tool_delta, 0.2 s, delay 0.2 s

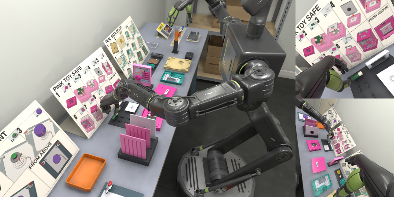R 176 498 1235, -1 100 -1, -94 -1 -33, 96, tips 15 -12 123, 21 106 124, 4 106 125, -13 107 122, -28 104 102. L -189 812 872, 0 100 0, 95 0 -33, 21, tips 15 -28 125, 24 -65 126, 7 -65 125, -10 -40 66, -21 -39 59. Base. Camera 880, 0 64 77, 100 1 0

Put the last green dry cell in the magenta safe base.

R501500499 L499501506500500500499t500500500i500500500m500500500r500500500l500500500 B500500500
